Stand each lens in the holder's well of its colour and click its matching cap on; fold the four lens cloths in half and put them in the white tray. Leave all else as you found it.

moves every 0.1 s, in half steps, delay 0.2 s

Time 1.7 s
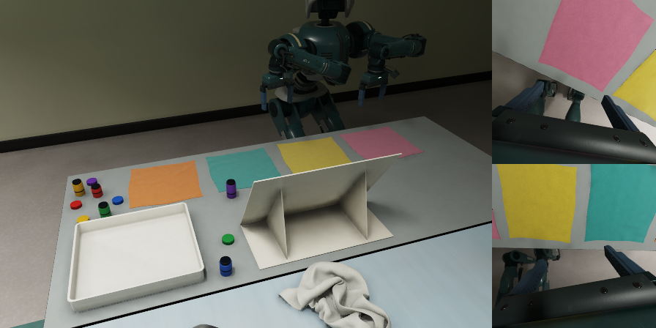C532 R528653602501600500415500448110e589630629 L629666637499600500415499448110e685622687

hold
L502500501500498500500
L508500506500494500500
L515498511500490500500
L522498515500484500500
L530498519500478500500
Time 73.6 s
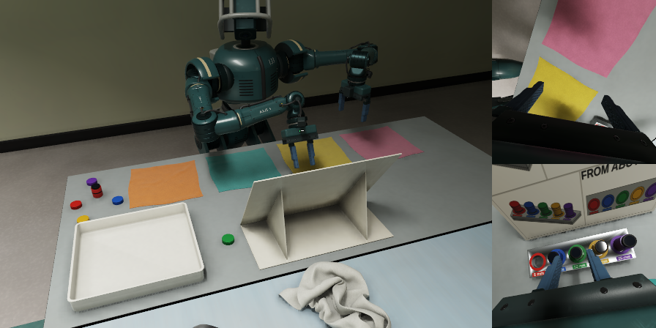C532 R541673526516586451405501470047e460639531 L599662596500600500552500415110e626623665

R395502500514502505500
R397502500512500505500
R395502500512500505500
R395500502513500503500e393484527
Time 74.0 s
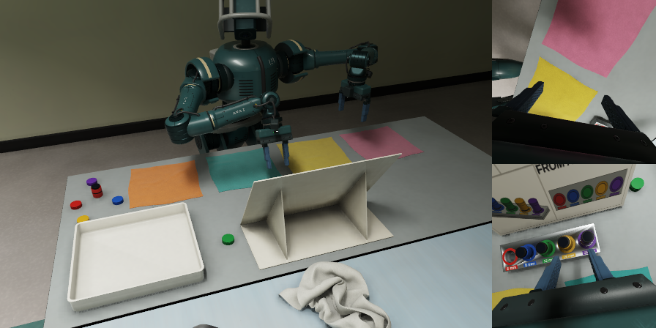C532 R519673525513590459405500470052e439640531 L599662596500600500552500415110e626623665

R397500501513502503500
R397500500512502505505
R397500501512500505503
R397502501514500505500
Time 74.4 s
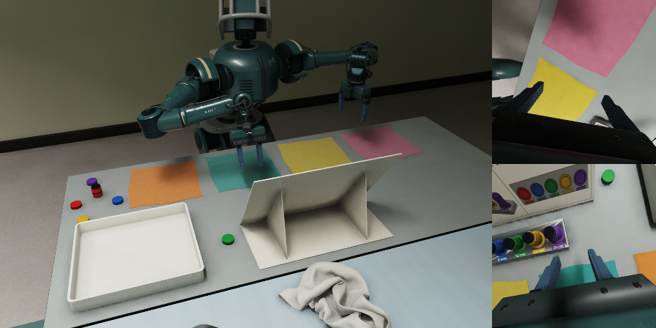C532 R497673525511594467404500470054e417637538 L599662596500600500552500415110e626624665

R397502501514500505500
R397502501511500503500
R397502501511500503500
R395504502511500503500
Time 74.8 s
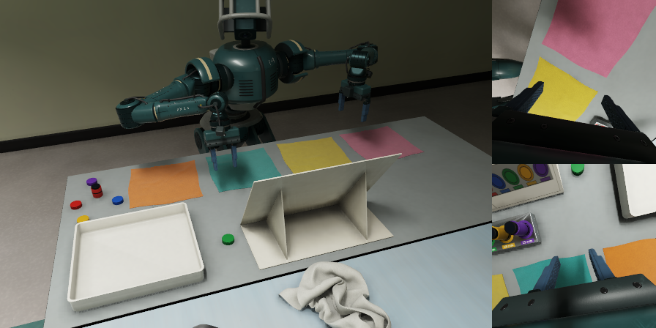C532 R475674525508597475405500470055e397633552 L599662596500600500552500415110e626624665

R393506500509500504500
R393506502507502504505
R397506501507500502500
R397508501507500502500
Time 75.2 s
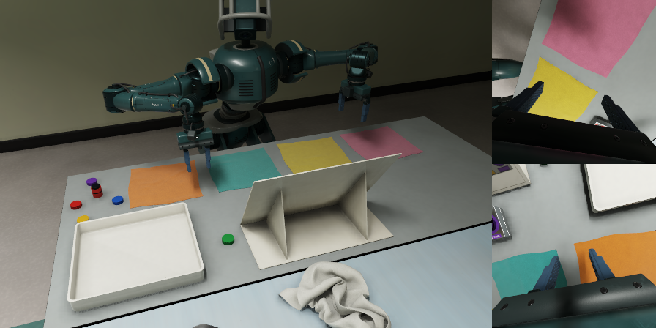C532 R453675525506598482405500470058e383626571 L599662596500600500552500415110e626624665

R395510502507500502500
R398510503507500502500e479482571
R396510504507500502500e484488566
R396510504504500501500
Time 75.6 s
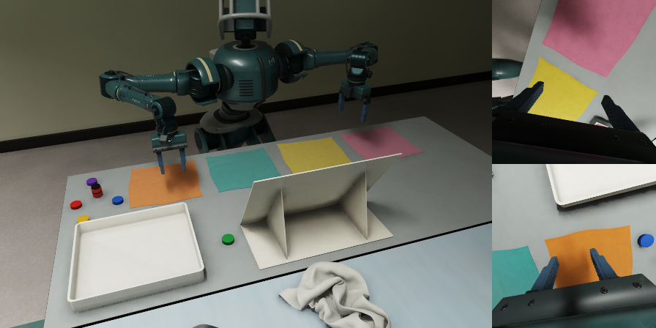C532 R431677525505599487405500470060e377620587 L599662596500600500552500415110e626623665

R396512504505500503503
R396512504507500502500
R398512503507500502494
R398512503505500503500
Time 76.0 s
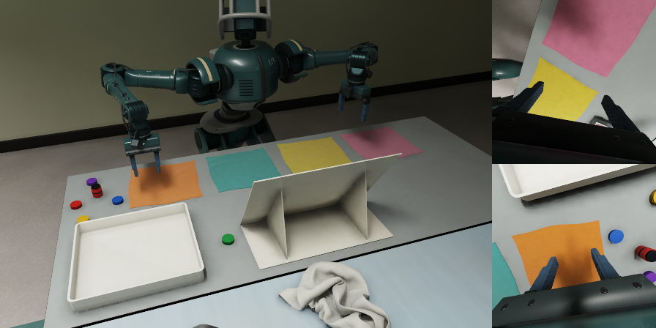C532 R409679525504600491405501469063e375618598 L599662596500600500552500415110e626623665

R400512505505500503500e498502517
R400512505507500502500e498506509
R400512503507500502500
R410510502505500503500
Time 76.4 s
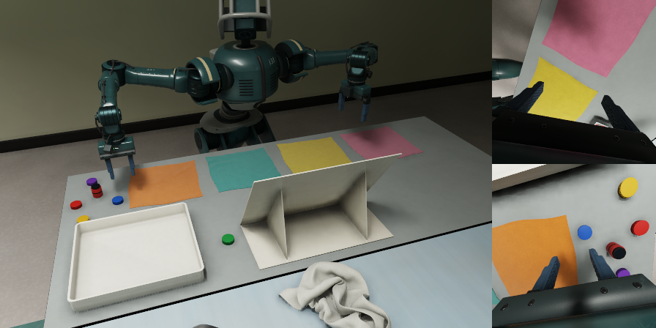C532 R388682525503600496405501469057e375618602 L599662596500600500552500415110e626623665

R424508503505500503500
R443506502
R455504501502500501500
R471502501
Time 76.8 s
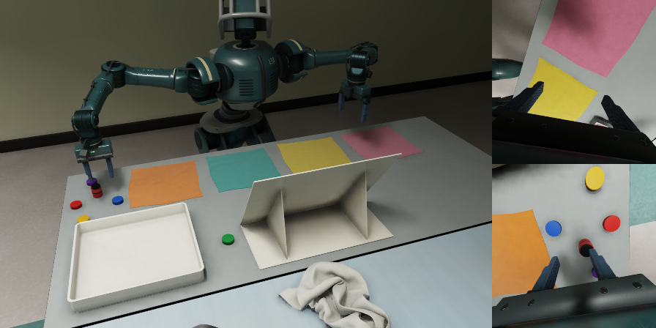C532 R371684525502600499405501469057e375618601 L599662596500600500552500415110e626623665

R486502502500500502500
hold
R498500500
hold
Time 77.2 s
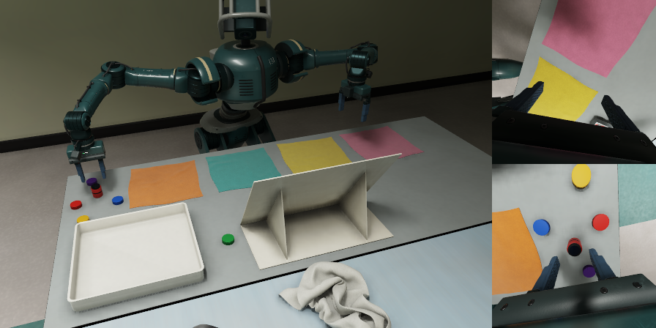C532 R367684525501600499405501469057e375618600 L599662596500600500552500415110e626623665

hold
R500514498500500500503
R500530498500500500494
R501544498
R502548500500500502490
R502540500
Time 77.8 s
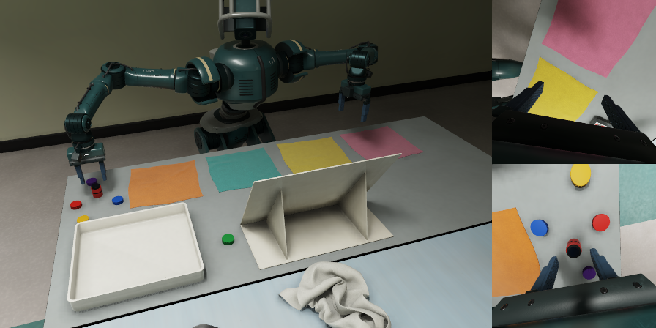C532 R367689525501600500405501469056e375619599 L599662596500600500552500415110e626623665

R500528500
hold
hold
hold
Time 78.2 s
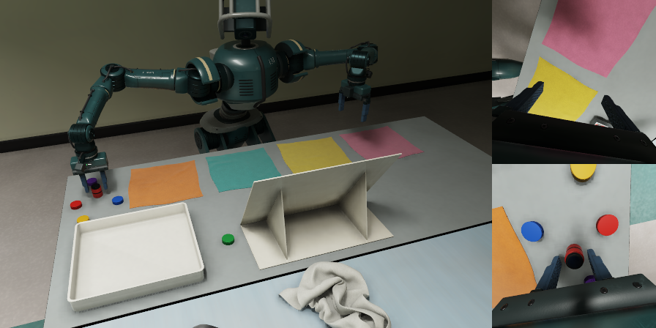C532 R367696525500600500405500469050e375620598 L599662596500600500552500415110e626623665

R500500500
R500500500500500500460
R500500500500500500460
R500500500500500500460
R500500500500500500460
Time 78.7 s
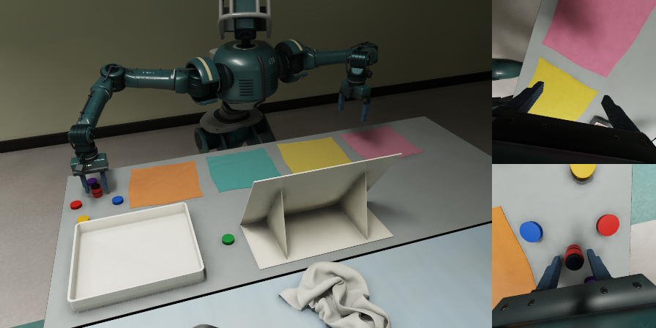C532 R367696525500600500405500469040e375620598 L599662596500600500552500415110e626623665

hold
hold
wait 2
R500486500
R500470500
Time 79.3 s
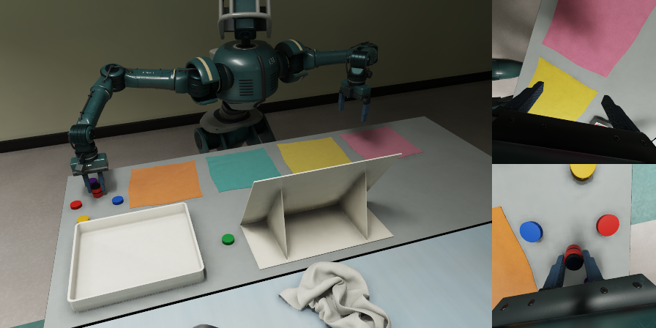C532 R367696525500600500405500469033e375620598 L599662596500600500552500415110e626623665

R502450500
R512436499e499496513
R543438499
R574454500
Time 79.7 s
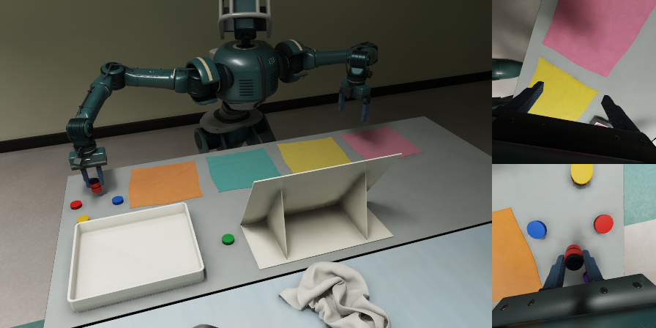C532 R368686525500600500405500469033e375618600 L599662596500600500552500415110e626623665

R595472501
R601484501
R605490500
R603492500
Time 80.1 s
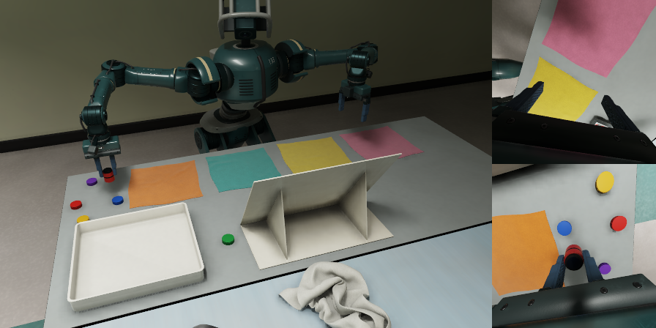C532 R387679526499600500405499469033e375616601 L599662596500600500552500415110e626623665

R604492502
R606492502e503514464
R605492500
R607490500
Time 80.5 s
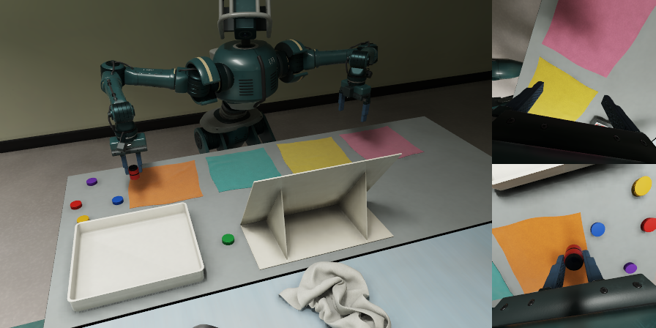C532 R408677526499600500405499469033e376617595 L599662596500600500552500415110e626623665

R606490502
R608492501
R605492500
R603492500
